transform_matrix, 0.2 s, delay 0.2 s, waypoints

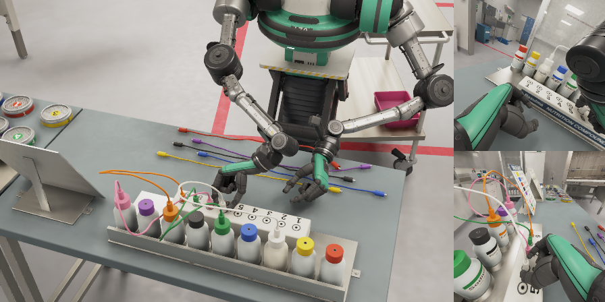R 615 -73 78, 59 -13 -80, -18 -98 3, 16, tips 16 26 125, 15 69 125, 6 44 70, -10 41 63, -21 39 57. L 511 81 58, 55 -67 -50, -77 -63 -1, 15, tips 15 -26 124, 15 -68 125, 6 -44 74, -10 -40 66, -22 -39 60. Base. Camera 1527 286 1072, -72 -27 -64, -33 94 -3
right matrix: 0.790 -0.177 0.587 0.615 -0.124 -0.984 -0.131 -0.073 0.601 0.031 -0.799 0.078; gripper: 0.016; thumb: 0.016 0.026 0.125; index: 0.015 0.069 0.125; middle: 0.006 0.044 0.070; ring: -0.010 0.041 0.063; little: -0.021 0.039 0.057
left matrix: 0.316 -0.773 0.550 0.511 -0.394 -0.634 -0.665 0.081 0.863 -0.007 -0.504 0.058; gripper: 0.015; thumb: 0.015 -0.026 0.124; index: 0.015 -0.068 0.125; middle: 0.006 -0.044 0.074; ring: -0.010 -0.040 0.066; little: -0.022 -0.039 0.060
base: 0.000 0.000 0.000

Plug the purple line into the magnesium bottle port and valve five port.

right matrix: 0.792 -0.178 0.585 0.592 -0.122 -0.984 -0.133 -0.070 0.599 0.034 -0.800 0.088; gripper: 0.015; thumb: 0.016 0.025 0.125; index: 0.015 0.068 0.125; middle: 0.007 0.044 0.073; ring: -0.010 0.041 0.065; little: -0.021 0.039 0.059
left matrix: 0.319 -0.773 0.548 0.510 -0.395 -0.634 -0.665 0.081 0.861 -0.005 -0.508 0.057; index: 0.015 -0.069 0.125; little: -0.021 -0.039 0.059
